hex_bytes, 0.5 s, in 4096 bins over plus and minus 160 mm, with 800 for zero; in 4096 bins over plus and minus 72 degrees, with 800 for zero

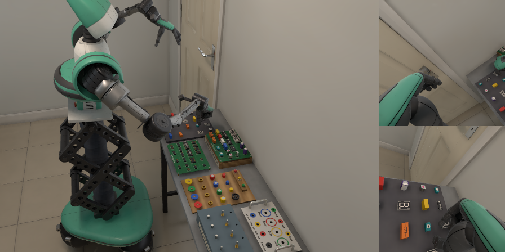R 85 1075 1518, -5 100 0, 37 2 93, 10, tips 15 29 124, 15 65 126, 6 44 75, -10 40 66, -21 39 60. L -94 729 1718, 0 100 0, -96 0 -27, 96, tips 15 12 123, 21 -106 124, 4 -106 125, -13 -107 122, -28 -104 102. Base. Camera 1119, 1 59 81, 100 -2 0

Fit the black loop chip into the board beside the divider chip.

899B2A85D7CA7D8C26E51800800800800800800800800800800800800800800800800800800800800800000800800800800800800800800800800800800800800800800800800
